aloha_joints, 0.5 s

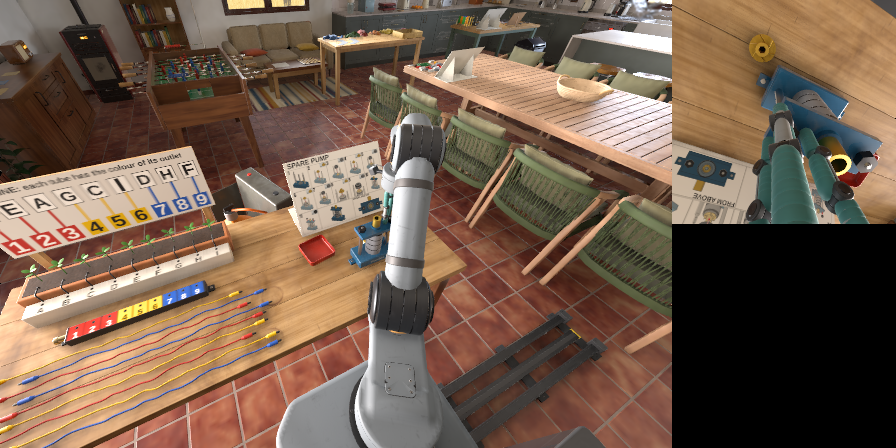R joints 33 2 38 81 -20 71 56, 539 -333 173, 0 0 -100, -93 36 0, 33. Torso joints 791. Camera 13 133 808, 64 -31 -70, -44 -90 0
[0.580, 0.038, 0.668, 1.415, -0.342, 1.244, 0.974, 0.25, 0.791]

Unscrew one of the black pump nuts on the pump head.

[0.463, 0.199, 0.676, 1.392, -0.347, 1.262, 2.102, 0.26, 0.789]
